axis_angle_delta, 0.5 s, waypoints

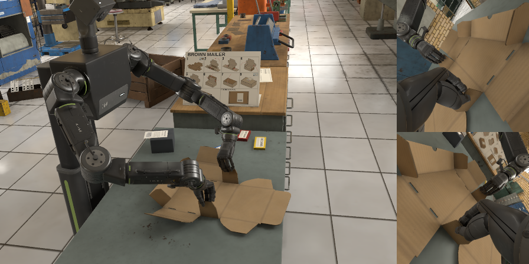R 535 -120 66, 15 -1 -99, -14 99 -3, 0, tips 14 32 104, 18 43 106, 4 41 104, -10 39 102, -24 40 92. L 534 122 65, 16 1 -99, 14 99 3, 0, tips 14 -32 104, 18 -43 105, 3 -41 105, -11 -39 102, -24 -39 92. Base. Camera 1020 -1177 900, -38 82 -43, 92 39 -6

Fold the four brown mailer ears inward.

right position: -3.3 0.2 -0.5; rotation: 0.04 -1.00 0.00 12.5; gripper: 0.0; thumb: 0.4 3.2 -1.8; index: -0.3 -2.1 -1.2; middle: 0.0 -0.8 -0.5; ring: 0.0 -0.4 -0.2; little: 0.0 0.0 0.0
left position: -3.6 -0.4 -0.5; rotation: -0.06 -1.00 0.00 12.4; thumb: 0.4 -3.2 -1.8; index: -0.2 1.7 -0.9; middle: 0.2 1.0 -0.6; ring: 0.1 0.5 -0.3; little: 0.0 0.0 0.0
base: 0.0 0.0 0.0
